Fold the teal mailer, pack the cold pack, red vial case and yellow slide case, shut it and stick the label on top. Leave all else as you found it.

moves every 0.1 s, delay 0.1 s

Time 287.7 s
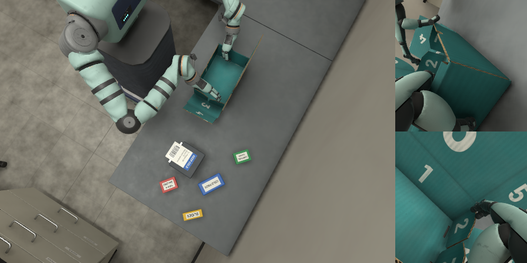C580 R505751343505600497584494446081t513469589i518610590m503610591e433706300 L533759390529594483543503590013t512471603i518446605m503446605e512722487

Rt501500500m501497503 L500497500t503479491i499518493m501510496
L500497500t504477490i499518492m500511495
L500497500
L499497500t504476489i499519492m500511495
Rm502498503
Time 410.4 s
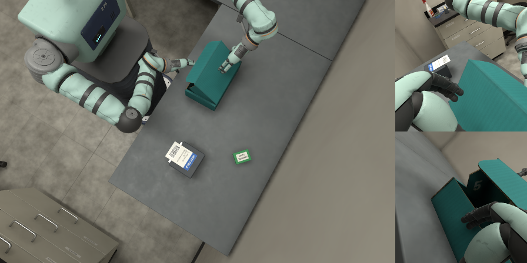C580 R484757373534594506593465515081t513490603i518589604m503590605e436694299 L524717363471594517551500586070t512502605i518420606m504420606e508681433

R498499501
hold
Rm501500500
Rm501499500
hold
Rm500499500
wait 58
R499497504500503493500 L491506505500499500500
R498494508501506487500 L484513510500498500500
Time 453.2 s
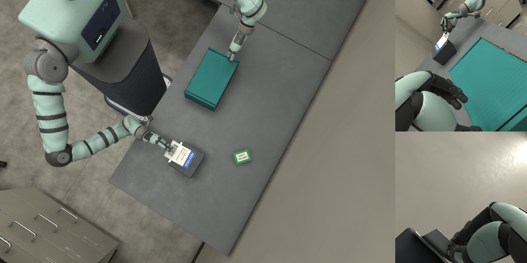C580 R465741280576543451536410476000t513532604i518540605m503543605e370708271 L532730378501600499543500590036t513485604i518436605m503436606e504692459

R492466506499498500500
R497460507499492500500
R502457510500488499500
R510468524500491499500e508484494
R518483538500495499500i499497499e525509500
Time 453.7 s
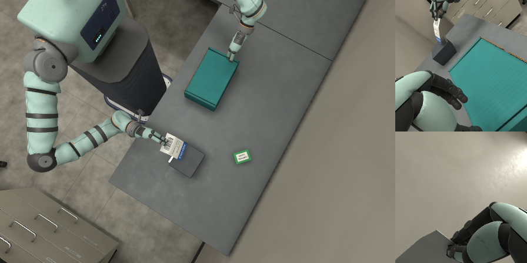C580 R466722287581543460538409481000t513532604i518540605m503543605e368694266 L532730378501600499543500590036t513485604i518436605m503436606e504692458

R523493544500497500500e534525507
R524497545500498500500e537530512
R523498546500498499500e538530516
R522499546500498500500e539529520
R522499545500498500500e539526523
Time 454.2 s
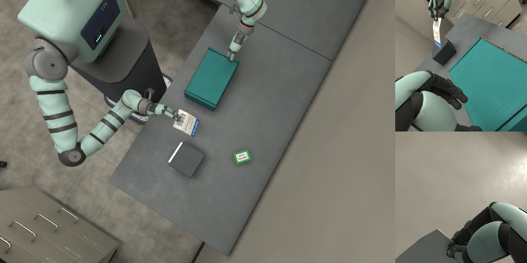C580 R479721312583542464539409483000t513532604i517541605m503543605e388710274 L533730378501600499543500590036t513485604i518436605m503436606e504692458

R523498545500498500500e539523526
R523498545500498500500e538520529
R523499545e537518532
R523500545e535517537
R523501545500501500500e533515541
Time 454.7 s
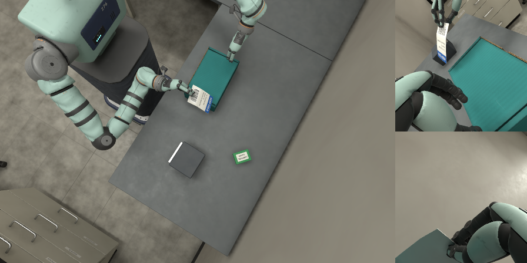C580 R493721337584542465539409484000t513532604i517541605m503543605e409722291 L533730378501600499543500590036t513485604i518436605m503436606e504692459

R523503544500503500500e532513545
R524504544500504500500e529511548
R525505544500504500500e526508551
R522505540501504500500e522504549
R512502524
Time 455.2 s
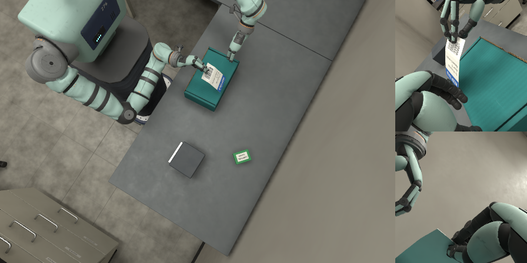C580 R507724363580542458537409480000t513532604i517541605m503543605e425727319 L533730378501600499543500590036t513485604i518436605m503436606e504692459

R503500507500501500500
R499499499500500500500
hold
hold
hold
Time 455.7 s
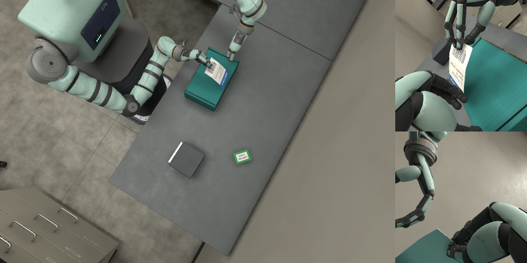C580 R508724363580542458537409480000t513532604i517541605m503543605e426727321 L533730378501600499543500590036t513485604i518436605m503436606e504692458

hold
R498499499
hold
hold
R499498499
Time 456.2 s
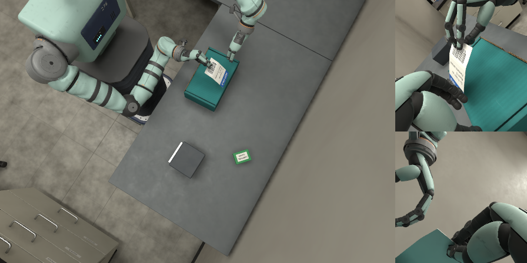C580 R507725363580542458537409480000t513532604i517541605m503543605e425728321 L533730378501600499543500590036t513485604i518436605m503436606e504692459

hold
R499502500
R500508499
R498512500t500508497i500497499m501498499
R494514502
R492514503 L493502490
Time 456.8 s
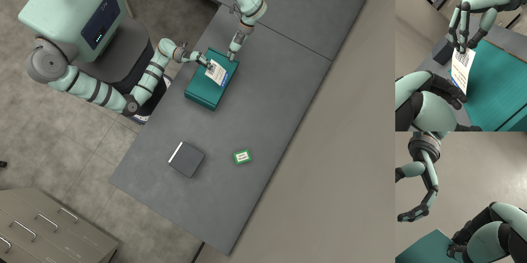C580 R507729363580542458537409480000t513533604i517541605m503543605e424730322 L533730378501600499543500590036t513485604i518436605m503436606e504692459

R492514503 L484508473
R492515503 L478512461
R492515502e496504503 L477514457
R492514502 L480517463
R494513503 L485523475
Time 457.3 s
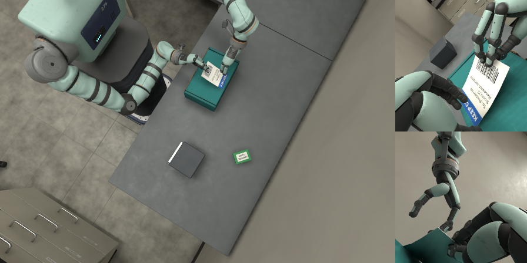C580 R504738365580542458537409480000t513533604i518541605m504543605e421733324 L524736361501600500543500590036t513485604i518436605m503436606e505697446

R496509502 L491522486
R497503501 L495517495
L498509499
Lm500499500
hold
